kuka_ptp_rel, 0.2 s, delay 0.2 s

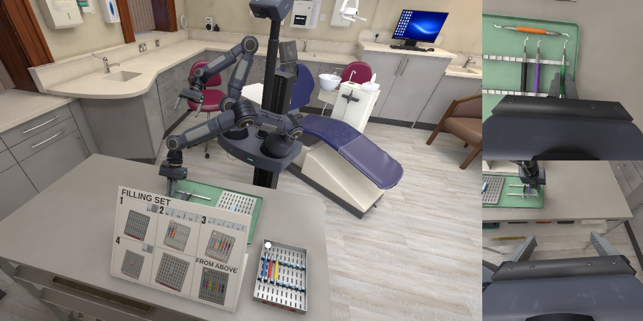R joints 39 -34 -6 141 42 43 75, 297 -303 234, 74 20 -64, 38 -91 15, 110. L joints -23 70 14 62 114 -58 87, 632 -51 35, 43 17 -89, 37 -93 0, 9. Torso joints 535. Base. Camera 1024 601 758, -65 -47 -60, -61 79 5

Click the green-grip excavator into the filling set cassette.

R: PTP_REL {A1 -0.01, A2 0.06, A3 -0.01, A4 -0.03, A5 0.01, A6 -0.01, A7 -0.01}
L: PTP_REL {A1 2.98, A2 -6.08, A3 -0.22, A4 7.98, A5 -0.73, A6 2.26, A7 0.62}
L: GRIP(0.0)
